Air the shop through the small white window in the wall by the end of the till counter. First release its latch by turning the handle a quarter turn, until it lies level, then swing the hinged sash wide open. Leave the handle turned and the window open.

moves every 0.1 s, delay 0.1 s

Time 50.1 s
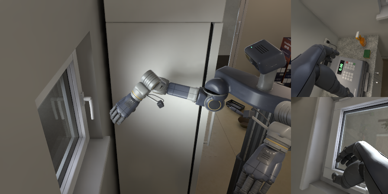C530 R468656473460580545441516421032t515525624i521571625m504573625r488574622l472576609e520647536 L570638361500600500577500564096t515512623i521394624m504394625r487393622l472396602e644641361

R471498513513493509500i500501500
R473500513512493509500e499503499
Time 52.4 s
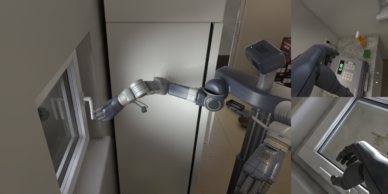C530 R446657484434547558452533419037t515521625i521573625m504573625r488574622l472576609e521649540 L570638361500600500577500564096t515512623i521394624m504394625r487393622l472396602e644641361

Re493533479
Re495532478
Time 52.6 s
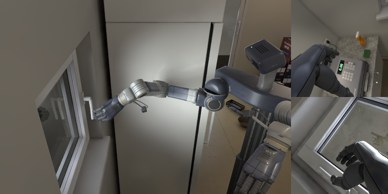C530 R446657483433547558452533418037t515521625i521573625m504573625r488574622l472576609e520656538 L570638362500600500577500564096t515512623i521394624m504394625r487393622l472396602e644641361

Re496531474
Re498529473
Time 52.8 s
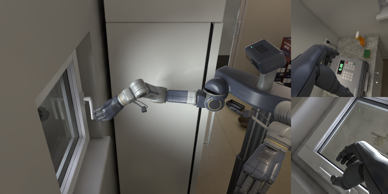C530 R446657483434547558452533418037t515521625i521573625m504573625r488574622l472576609e518663533 L570638361500600500577500564096t515512623i521394624m504394625r487393622l472396602e644641361

R502499500e500527471
Re501523470
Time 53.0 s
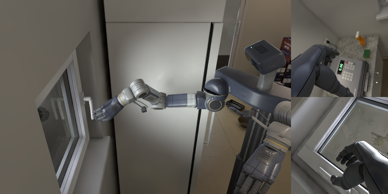C530 R446657483434547558452533418037t515521625i521573625m504573625r488574622l472576609e518669528 L570638361500600500577500564096t515512623i521394624m504394625r487393622l472396602e644641361

Re503522470
Re503516472
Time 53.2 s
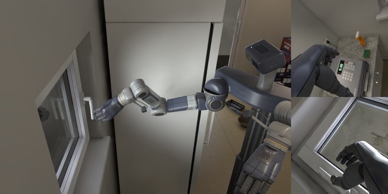C530 R446657483434547558452532418037t515521625i521573625m504573625r488574622l472576609e518675522 L570638361500600500577500564096t515512623i521394624m504394625r487393622l472396602e644641361

hold
hold
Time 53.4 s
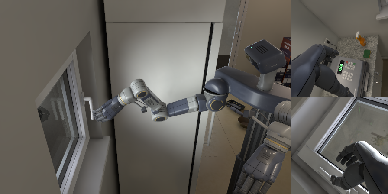C530 R446657483434547558452533418037t515521625i521573625m504573625r488574622l472576609e519679516 L570638361500600500577500564096t515512623i521394624m504394625r487393622l472396602e644641361

hold
R502503506499499503500
